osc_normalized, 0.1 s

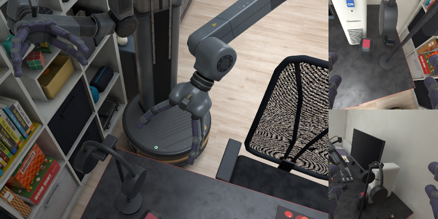R 356 -521 1278, 99 10 -7, 11 -95 28, 151, tips 22 -87 176, 22 87 176, -22 87 176, -22 -87 176. L 618 -304 1106, 19 -60 -78, -85 -50 18, 151, tips 22 87 176, 22 -88 176, -22 -87 176, -22 87 176. Camera 997 -499 1810, -54 26 -80, 44 90 0

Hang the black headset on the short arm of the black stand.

done
